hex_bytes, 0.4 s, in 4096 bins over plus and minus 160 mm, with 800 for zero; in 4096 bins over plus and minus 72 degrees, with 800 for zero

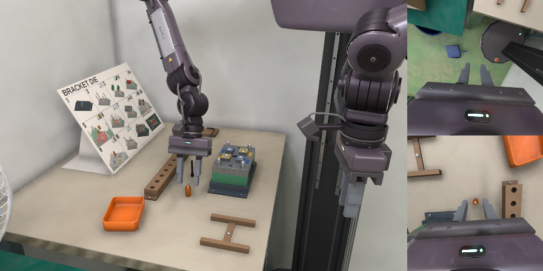R -48 483 813, -7 95 -30, -96 1 27, 36. L 247 347 497, -1 100 0, 14 0 99, 24. Camera 531, 0 39 92, 100 1 0

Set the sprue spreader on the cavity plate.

7C48008C3800800800FFF800800800800800800C7F
